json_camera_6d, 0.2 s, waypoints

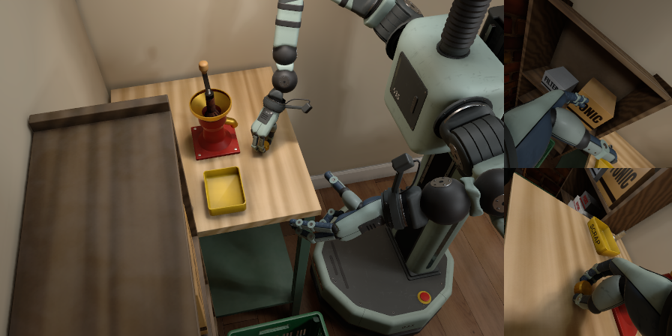R 39 -67 1352, 2 62 78, -65 60 -46, 20, tips 13 24 104, 20 55 105, 5 57 105, -9 36 47. L 101 54 764, -71 -38 60, 57 -80 17, 81, tips 13 11 103, 20 -89 104, 5 -89 105, -9 -33 56. Base. Camera 1833, -2 -62 -78
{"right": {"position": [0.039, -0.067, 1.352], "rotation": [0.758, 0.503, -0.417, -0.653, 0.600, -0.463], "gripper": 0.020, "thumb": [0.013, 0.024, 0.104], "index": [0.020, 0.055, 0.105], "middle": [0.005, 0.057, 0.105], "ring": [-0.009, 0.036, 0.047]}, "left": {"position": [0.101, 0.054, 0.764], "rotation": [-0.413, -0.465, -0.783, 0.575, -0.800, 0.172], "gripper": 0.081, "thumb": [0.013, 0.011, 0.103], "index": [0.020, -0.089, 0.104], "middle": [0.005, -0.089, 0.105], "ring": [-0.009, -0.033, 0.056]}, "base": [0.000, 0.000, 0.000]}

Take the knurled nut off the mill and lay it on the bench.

{"right": {"position": [0.038, -0.066, 1.353], "rotation": [0.758, 0.503, -0.415, -0.652, 0.601, -0.463], "gripper": 0.020, "thumb": [0.012, 0.023, 0.104], "index": [0.020, 0.056, 0.105], "middle": [0.005, 0.058, 0.105], "ring": [-0.009, 0.036, 0.048]}, "left": {"position": [0.101, 0.054, 0.764], "rotation": [-0.413, -0.466, -0.783, 0.575, -0.800, 0.173], "gripper": 0.081, "thumb": [0.013, 0.010, 0.103], "index": [0.020, -0.089, 0.104], "middle": [0.005, -0.089, 0.105], "ring": [-0.009, -0.033, 0.056]}, "base": [0.000, 0.000, 0.000]}
